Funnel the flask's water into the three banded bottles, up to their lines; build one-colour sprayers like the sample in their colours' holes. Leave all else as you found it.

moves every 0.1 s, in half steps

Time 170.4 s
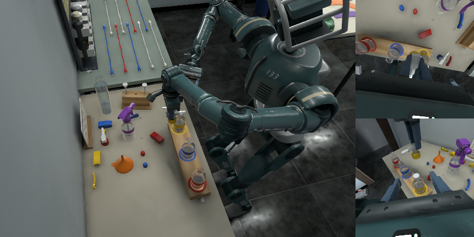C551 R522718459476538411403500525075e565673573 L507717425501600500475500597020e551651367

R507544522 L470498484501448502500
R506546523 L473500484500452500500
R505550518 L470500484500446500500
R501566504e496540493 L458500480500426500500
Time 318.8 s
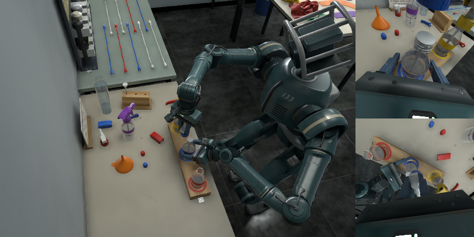C551 R522720408500600500417500556020e548679478 L524755410424549543550500587076e614722329

hold
hold
hold
L500500500500500500475
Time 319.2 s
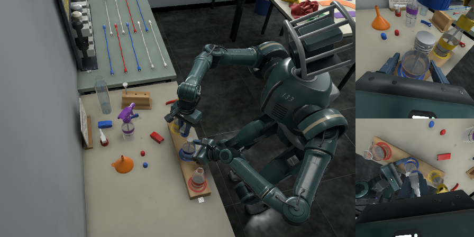C551 R522720408500600500417500556020e548679478 L524756410424549543549500587075e614722329

hold
hold
hold
hold
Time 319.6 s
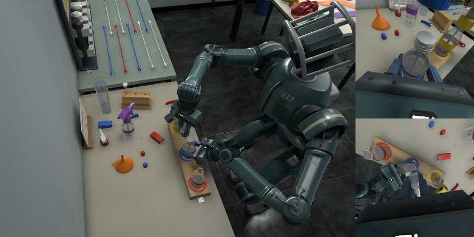C551 R522720408500600500417500556020e548679478 L524756409424549543549500587056e614722329

hold
L500498500500500500495
hold
hold
